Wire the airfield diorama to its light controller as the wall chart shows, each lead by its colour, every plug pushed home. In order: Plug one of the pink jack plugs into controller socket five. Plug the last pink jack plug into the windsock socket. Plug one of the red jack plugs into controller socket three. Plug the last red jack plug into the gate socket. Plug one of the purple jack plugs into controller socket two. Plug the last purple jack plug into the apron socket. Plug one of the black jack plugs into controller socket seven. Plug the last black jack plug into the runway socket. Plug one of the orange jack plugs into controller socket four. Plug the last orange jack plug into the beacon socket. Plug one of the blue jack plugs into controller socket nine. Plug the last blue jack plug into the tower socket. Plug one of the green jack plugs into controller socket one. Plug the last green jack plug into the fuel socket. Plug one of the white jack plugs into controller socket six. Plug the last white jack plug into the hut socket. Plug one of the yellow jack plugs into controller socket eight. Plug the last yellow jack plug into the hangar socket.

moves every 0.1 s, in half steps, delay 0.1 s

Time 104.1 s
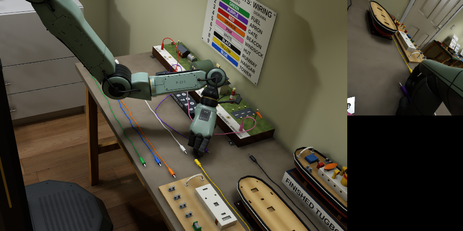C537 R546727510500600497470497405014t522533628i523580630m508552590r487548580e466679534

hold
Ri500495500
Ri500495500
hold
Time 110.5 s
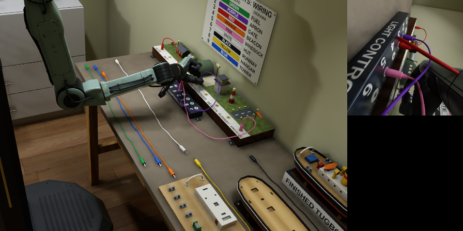C537 R548709603589542519484491598000t520543627i525566631m508554576r487552568e424695534

R495508495
R493510495498500502500
R492510497497498506500
R490510498499498508500
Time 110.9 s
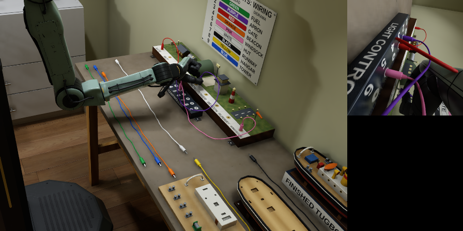C537 R547709603588543518484491598000t519544627i525566631m508554576r487552568e424695534

R488510500499500508500
R488506500499500506500
R486508498499498508500
R484508497498498510500t506518491i504482489
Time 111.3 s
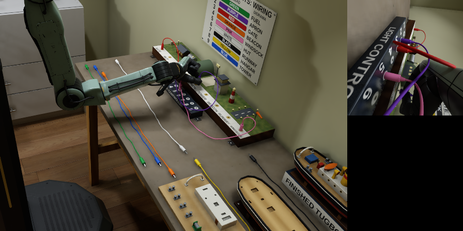C537 R546710603586547519484491598000t519543628i525566631m508554576r487552568e424695534

R488508498
hold
hold
hold
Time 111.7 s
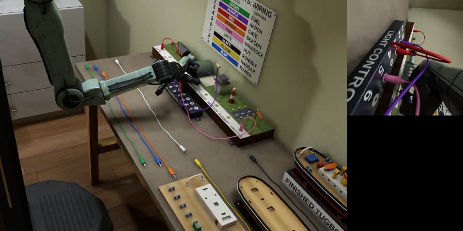C537 R544710602584550519483491598000t519543628i525566631m508554576r487552568e424695534

R496506499499500504500
R496510499499500508500
R496514499496498513500
R494516499495498515500
R494514499498500514500
